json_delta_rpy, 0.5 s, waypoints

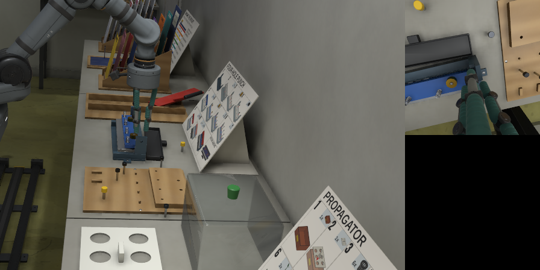R 550 188 101, 0 1 -100, 50 -87 0, 26. Base. Camera 392 -1521 742, 19 92 -35, 98 -16 12

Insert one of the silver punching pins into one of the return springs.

{"arm": {"position": {"x": 25.8, "y": -197.3, "z": -10.9}, "rotation": {"roll": -0.3, "pitch": 0.2, "yaw": -0.1}}}
